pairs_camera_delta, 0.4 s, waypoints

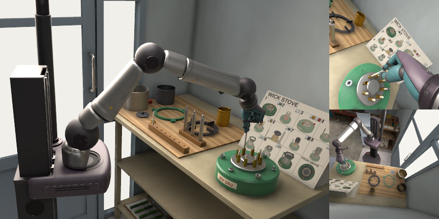R 328 75 1409, -2 91 41, 59 -32 74, 0, tips 16 37 125, 16 53 126, 6 45 63, -10 43 56, -22 42 51. Base. Camera 776, 6 -93 -37

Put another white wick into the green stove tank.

position x=-1 y=+52 z=+21 rotation rx=+0.0 ry=+0.0 rz=+0.1 grip=+1 thumb thumb_x=+3 thumb_y=+17 thumb_z=-6 index index_x=+2 index_y=-14 index_z=-5 middle middle_x=+0 middle_y=+0 middle_z=+0 ring ring_x=+0 ring_y=+0 ring_z=+0 little little_x=+0 little_y=+0 little_z=+0
